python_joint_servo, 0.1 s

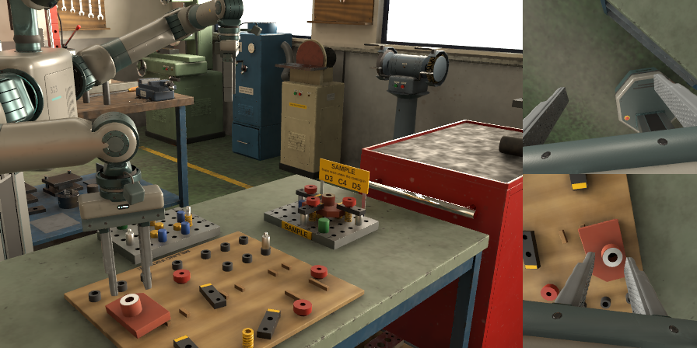R joints 106 89 -103 107 -88 91 -95, 448 -593 84, 2 2 -100, -93 -37 -3, 44. L joints 118 46 -97 104 -68 98 -121, 556 259 273, 0 0 -100, 0 -100 0, 128. Torso joints 669. Base. Camera 684 -1390 540, -2 95 -31, 100 2 1
right.servo_j([1.848, 1.558, -1.798, 1.862, -1.538, 1.588, -1.650])
right.gripper.move(0.044)
left.servo_j([2.067, 0.807, -1.697, 1.822, -1.181, 1.712, -2.120])
left.gripper.move(0.128)
torso.move(0.669)
base.move(0.000, 0.000, 0.000)

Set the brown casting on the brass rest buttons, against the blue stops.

right.servo_j([1.836, 1.620, -1.801, 1.862, -1.506, 1.492, -1.702])
